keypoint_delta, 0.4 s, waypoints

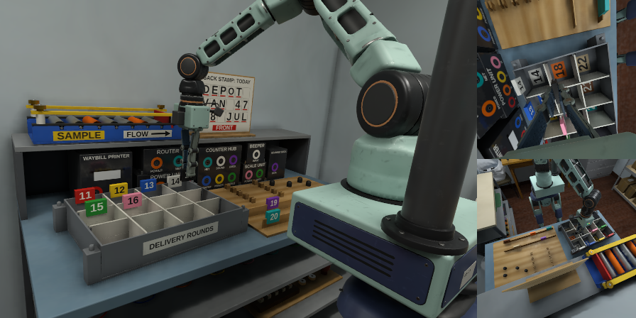R -123 238 842, 0 100 0, 66 0 -75, 11. Base. Camera 1171, 2 23 97, 100 -9 0

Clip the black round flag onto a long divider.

R438521472507500490493500507 B500501500
